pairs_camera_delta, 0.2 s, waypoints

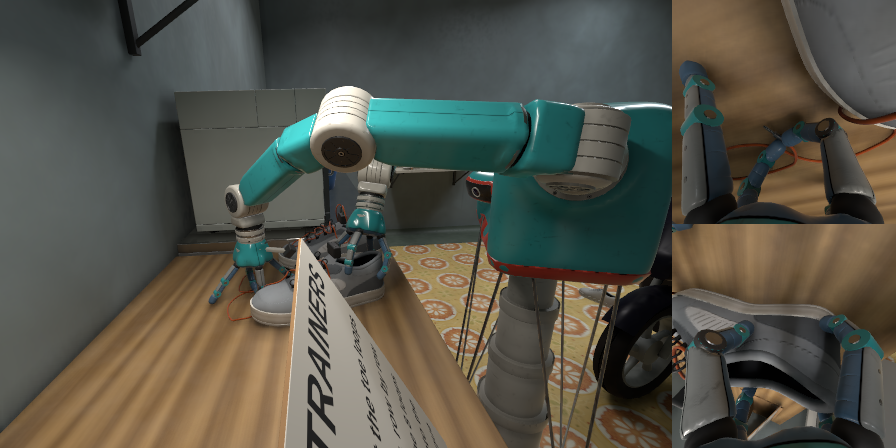R 48 95 690, -18 98 -7, 90 14 -42, 84, tips 0 -50 123, 56 0 123, 0 47 123, -56 0 123. L -178 153 733, 2 95 30, 52 24 -82, 0, tips 0 6 111, 93 0 111, 0 -7 111, -94 0 111. Base. Camera 364, -3 -95 -30

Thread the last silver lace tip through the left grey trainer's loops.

R: position x=-1 y=+0 z=+0 rotation rx=-0.2 ry=+0.0 rz=-0.2 grip=-15 thumb thumb_x=+0 thumb_y=+31 thumb_z=-7 index index_x=-51 index_y=+0 index_z=-12 middle middle_x=+4 middle_y=-45 middle_z=-16 ring ring_x=+46 ring_y=+0 ring_z=-10 | L: position x=-1 y=-19 z=-6 rotation rx=-0.1 ry=+0.7 rz=+0.4 grip=+1 thumb thumb_x=+0 thumb_y=-5 thumb_z=-3 index index_x=+0 index_y=+0 index_z=+0 middle middle_x=+0 middle_y=+7 middle_z=-5 ring ring_x=+3 ring_y=+0 ring_z=+3 | base forward=+1 left=+0 turn_left=+0.0
